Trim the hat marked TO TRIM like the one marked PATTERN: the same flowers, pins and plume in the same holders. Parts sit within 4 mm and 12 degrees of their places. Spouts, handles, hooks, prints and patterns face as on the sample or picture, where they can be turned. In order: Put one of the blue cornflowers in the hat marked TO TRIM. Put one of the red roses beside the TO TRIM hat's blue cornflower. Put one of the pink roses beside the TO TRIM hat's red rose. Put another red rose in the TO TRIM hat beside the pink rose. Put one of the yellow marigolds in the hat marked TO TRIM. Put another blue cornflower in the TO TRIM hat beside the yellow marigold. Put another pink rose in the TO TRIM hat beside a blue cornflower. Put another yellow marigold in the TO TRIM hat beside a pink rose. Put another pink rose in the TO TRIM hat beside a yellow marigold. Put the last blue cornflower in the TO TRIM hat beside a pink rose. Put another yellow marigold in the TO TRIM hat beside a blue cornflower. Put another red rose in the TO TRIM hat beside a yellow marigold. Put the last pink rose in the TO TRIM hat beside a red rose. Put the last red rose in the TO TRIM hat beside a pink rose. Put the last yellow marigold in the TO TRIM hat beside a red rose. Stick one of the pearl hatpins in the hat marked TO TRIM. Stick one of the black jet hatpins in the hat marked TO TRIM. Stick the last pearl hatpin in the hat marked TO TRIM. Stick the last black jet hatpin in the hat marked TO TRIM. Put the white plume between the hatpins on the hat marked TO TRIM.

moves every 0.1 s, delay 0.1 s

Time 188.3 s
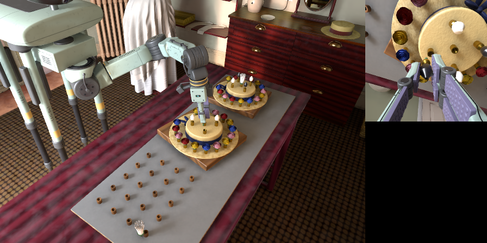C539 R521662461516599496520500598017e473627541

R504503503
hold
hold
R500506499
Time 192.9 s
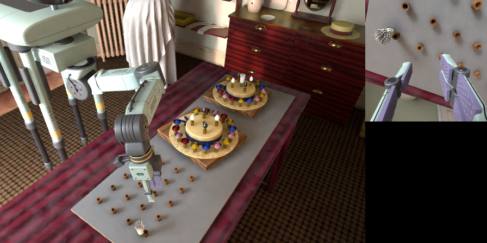C539 R477671377516599498513500599043e469625467

R481509467
R487509477499499500500
R493508486
R498505494
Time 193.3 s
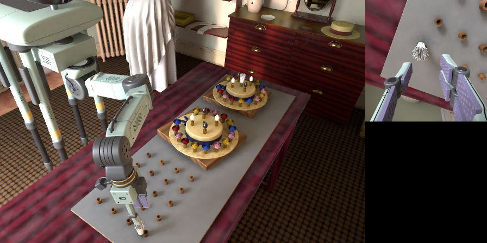C539 R468675363516599499512499599043e461629453

R499502498
hold
hold
R500505500
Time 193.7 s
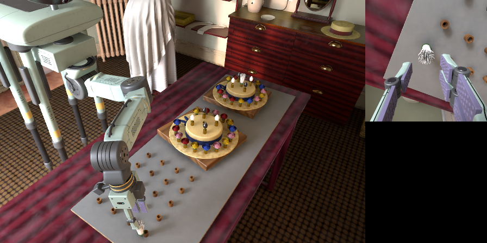C539 R468676361516599498512500599043e460630451

R500510500
R501514500
R501516500e503504502
R500518500
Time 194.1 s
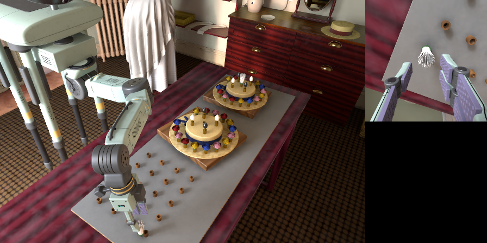C539 R468681361516599498512500599043e461632452

R500517500
R500514500
R500510500
R500506500
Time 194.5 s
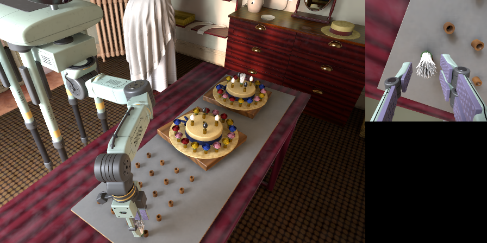C539 R468687361516599498512500599043e462634452

R500504500
hold
hold
R500500500500500500477
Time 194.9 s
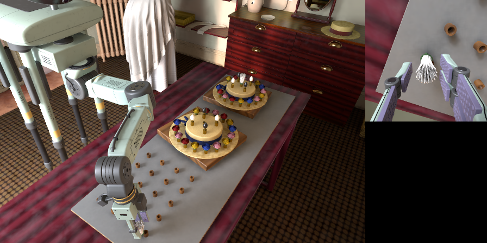C539 R468689361516599498512500599043e463635452

hold
hold
hold
hold
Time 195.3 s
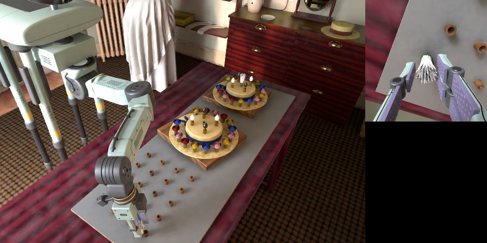C539 R468689361517599498512500599028e463635452

hold
hold
hold
hold
